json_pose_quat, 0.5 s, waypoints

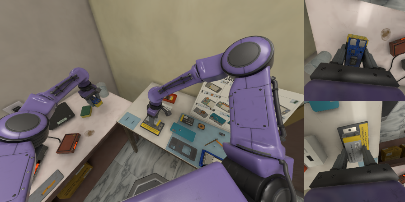R 453 -142 68, -6 8 -100, -67 74 10, 46. L 683 203 109, 0 0 -100, -67 74 0, 51. Base. Head -18 48. Camera 126 -23 630, 64 -21 -74, -31 -95 0
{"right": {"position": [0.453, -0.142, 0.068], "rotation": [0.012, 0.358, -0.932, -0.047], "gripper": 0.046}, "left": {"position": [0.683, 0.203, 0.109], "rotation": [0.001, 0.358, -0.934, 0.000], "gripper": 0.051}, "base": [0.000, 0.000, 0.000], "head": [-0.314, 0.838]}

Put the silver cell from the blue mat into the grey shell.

{"right": {"position": [0.452, -0.141, 0.061], "rotation": [-0.001, 0.359, -0.933, -0.001], "gripper": 0.038}, "left": {"position": [0.683, 0.202, 0.110], "gripper": 0.042}}
